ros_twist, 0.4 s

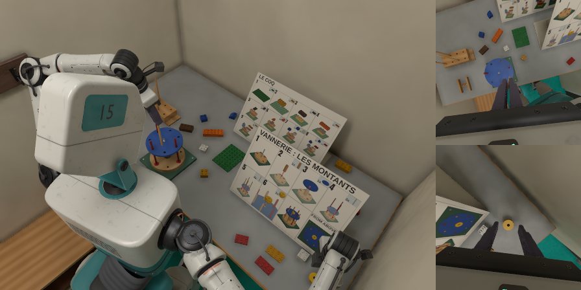R 198 -590 827, 0 0 -100, -95 -32 0, 56. L 354 76 1095, 20 -9 -98, -41 -91 0, 7. Base. Camera -184 -427 1812, 57 28 -77, 45 -89 0

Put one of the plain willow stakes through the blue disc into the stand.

right_twist: {linear: {x: 0.000, y: 0.000, z: 0.000}, angular: {x: 0.00, y: 0.00, z: 0.00}}
right_gripper: {position: 0.056}
left_twist: {linear: {x: 0.003, y: -0.001, z: -0.060}, angular: {x: -0.02, y: -0.01, z: -0.01}}
left_gripper: {position: 0.000}
cmd_vel: {linear: {x: 0.000, y: 0.000}, angular: {z: 0.000}}
